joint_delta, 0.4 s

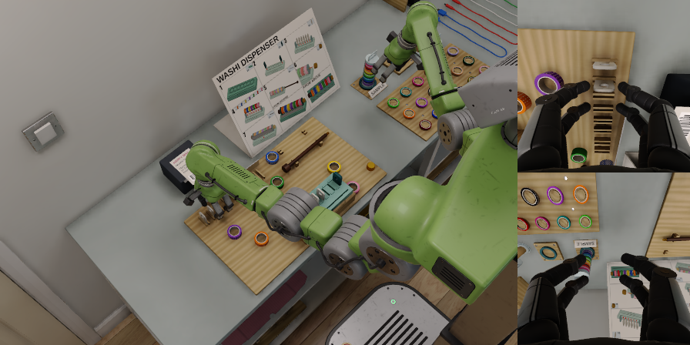R joints 26 -4 61 62 56 -132 -65, 541 -387 207, 28 0 -96, 0 100 0, 50, tips 18 -33 147, 18 33 147, -18 33 147, -18 -33 147. L joints 6 29 31 26 148 104 -38, 625 253 50, 0 0 -100, 100 2 0, 40, tips 18 28 147, 18 -28 147, -18 -28 146, -18 28 147. Torso joints 774. Base. Camera -86 640 1462, 42 -33 -84, -68 -74 -5

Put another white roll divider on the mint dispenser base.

R500500500500500500500501t500500500i500500500m500501500r500499500 L498499500501500499502501t500500500i500500500m500500500r500500500 B500500500
